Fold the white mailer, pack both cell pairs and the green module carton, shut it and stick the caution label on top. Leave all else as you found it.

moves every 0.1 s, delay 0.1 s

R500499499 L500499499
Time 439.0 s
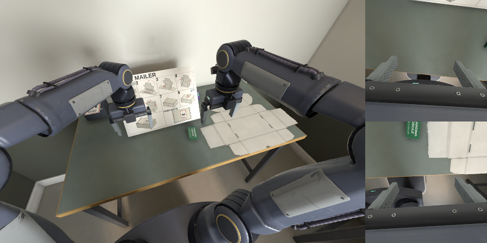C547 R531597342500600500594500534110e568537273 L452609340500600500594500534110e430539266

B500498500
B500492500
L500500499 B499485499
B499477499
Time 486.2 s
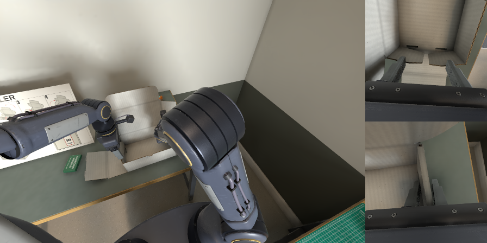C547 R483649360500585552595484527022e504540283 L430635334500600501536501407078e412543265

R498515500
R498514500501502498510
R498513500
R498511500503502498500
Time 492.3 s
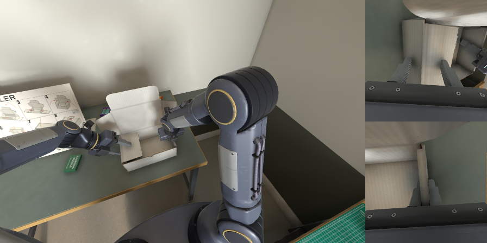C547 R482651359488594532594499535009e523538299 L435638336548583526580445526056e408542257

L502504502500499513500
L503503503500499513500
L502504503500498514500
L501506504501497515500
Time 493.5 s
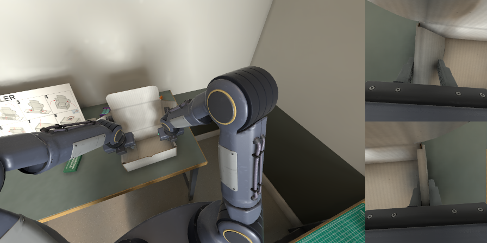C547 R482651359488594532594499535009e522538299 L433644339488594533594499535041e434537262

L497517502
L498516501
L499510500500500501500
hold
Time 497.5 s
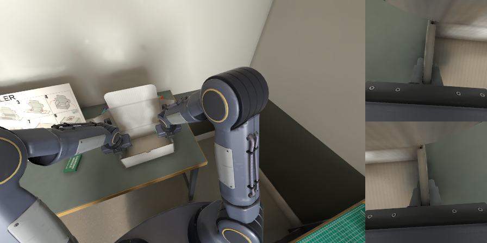C547 R477650366489594532594499535009e519542304 L425650345488594533593500536009e430541271

R482499525 L481500525
R484500522 L484500522
R487500518501500500525 L486500518500500501525
R493499510 L492500510
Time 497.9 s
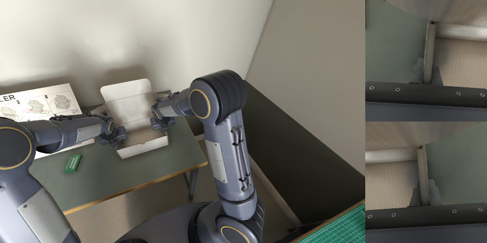C547 R470651376488594532594499535009e514546310 L417650356488594533594500535009e426545277

hold
hold
hold
hold
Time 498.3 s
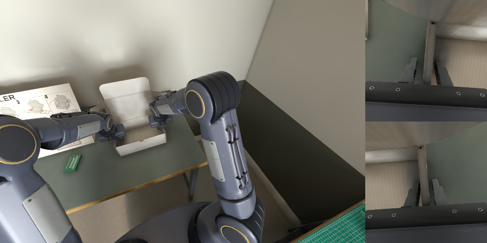C547 R469650378489594532594499535034e514547310 L416650357488594533594500535034e426546277

R500500499
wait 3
R500498499 L500498499
R500494499e501495502 L500494499e500495502
R500487499e501489502 L501488499e501489502
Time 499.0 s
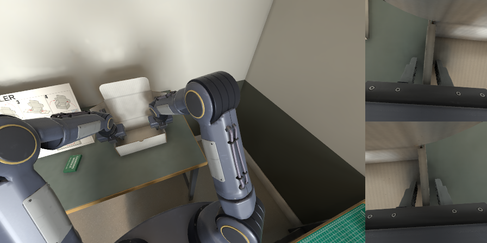C547 R469650378489594532594499535034e514546310 L416650357488594532594500535034e426545277

R501482500e500483501 L501482500e500483502
R501478499e500480500 L501477499e500480500
R500473499e502478499 L500472499e499478498
R500474499e501479500 L500475499e499479499
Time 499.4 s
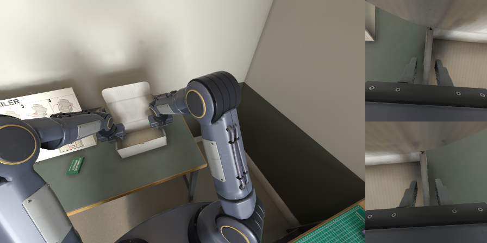C547 R469650378489594533594499535034e514545309 L416649357488594533594500535034e426544276

R500478499e500480501 L500478500e500480502
R501479500e499480501 L501479500e500480502
R501481499e499481501 L501481499e500481502
R500480499e499480501 L500480499e500481502
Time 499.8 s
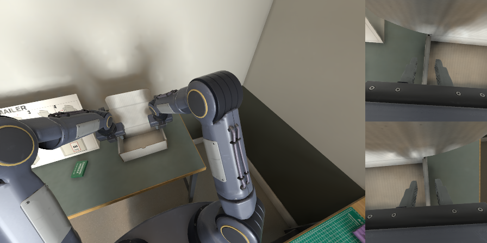C547 R469649378489594532594499535034e514545309 L416649357488594533594500535034e426544276

R500479499e499480501 L500479499e500480502
R501478499e500479501 L501478499e500479501
R501478499e500479501 L501478499e500479501
R500478499e500479501 L501477499e500479501
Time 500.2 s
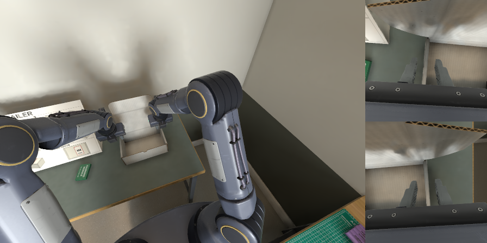C547 R469649378489594533594499535034e515545309 L416649357488594532594500535034e426544277

R500479500e499480501 L500478499e500480502
R501480499e499481501 L500480499e499481502
R501479499e499480501 L501480499e499481502
R500478499e500480501 L501479499e500480502
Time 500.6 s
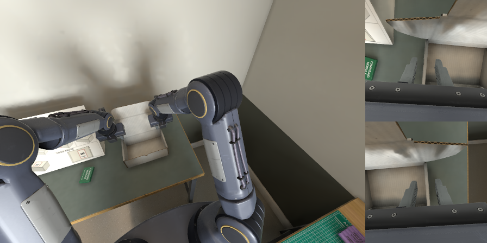C547 R469649378489594532594499535034e514545309 L416649357488594533594500535034e426544276

R500481499e498481502 L500481499e500481503
R500486499e497483503 L500486499e500483505
R501493499e497491503 L500493499e500491504
Re499498501
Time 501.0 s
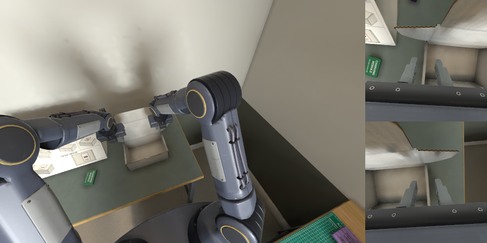C547 R468650378489594533594499535034e514547310 L416650357488594533594500535034e426545277

hold
hold
hold
R502499501500498500528 L501501496500500500534
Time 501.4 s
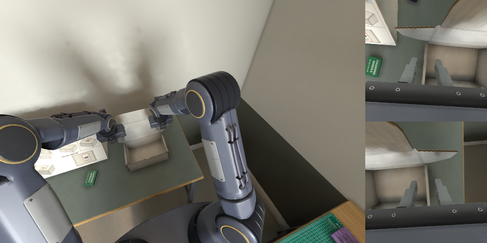C547 R469651378489594532594499535034e514547310 L416651357488594532594500535034e426546277

R511499509499492500500 L499510478498501499500
R521498517498486499500 L497519458495503498500
R527498521497483498500 L497525446492505498500
R527499521497482498500 L498526445489507498500
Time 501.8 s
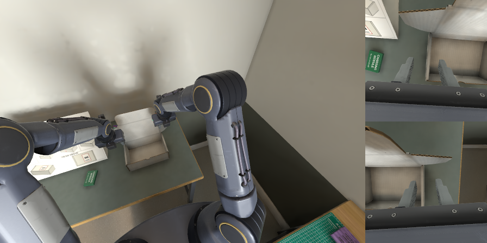C547 R473651382486594530589499545044e520548314 L415655348490595529594500533055e424545275

R526502523498482498500 L497526446488508497500
R524505523498481498500 L496525446488508497500
R520511523498481498500 L497525446489507497500
R517516523498482498500 L497525446489507497500
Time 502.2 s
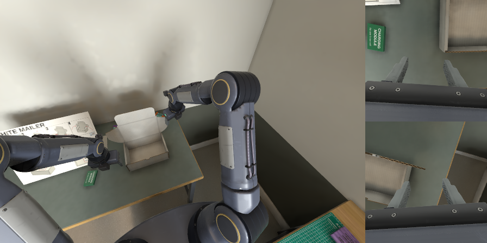C547 R484652391482596522573499568062e531553324 L414667325496599514597501523068e417545271

R513521522498482498500 L496525447491506497500
R509524521498482498500 L496523450493504498500
R507527520498483498500 L498514467496502499500
R505528519498485498500 L500504488
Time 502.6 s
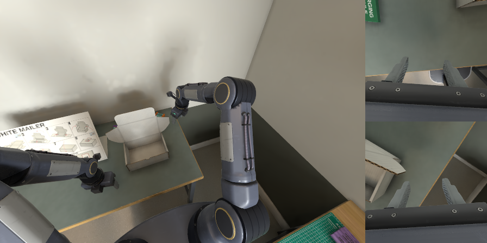C547 R490662402480597512550500587062e536568337 L412678301500600501599499514068e411547271

R504529520499491499500
R504528520
R504527519
R505528520
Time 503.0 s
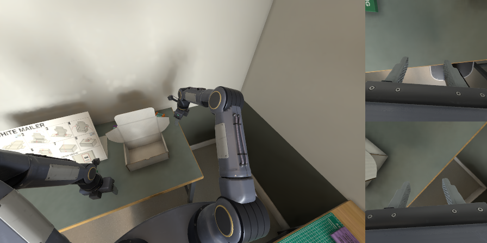C547 R492673410480598508540501592062e534578343 L412679300501600500599499514068e411547271

R504528520
R504526519
R503516511
R501505503
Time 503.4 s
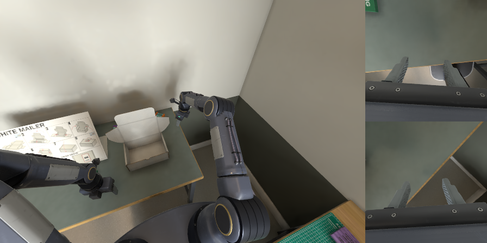C547 R493685419480598508540501592062e532593349 L412678300500600500599499514068e411547271

hold
hold
hold
B506505500
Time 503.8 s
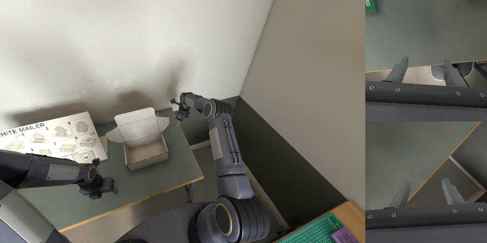C547 R494686420480598508540500591062e532595349 L412678300500600500599499514068e411547271

B517513500
L498501500 B529522500
B538529500
B544534500
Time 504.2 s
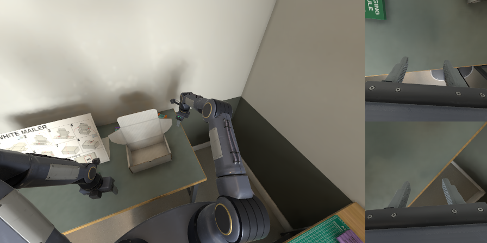C547 R493686420480598508540500591062e528595351 L411678301500600500599500514068e408547273

B546536501
B546536501
B541532500
R502498498500499500500 B535527500
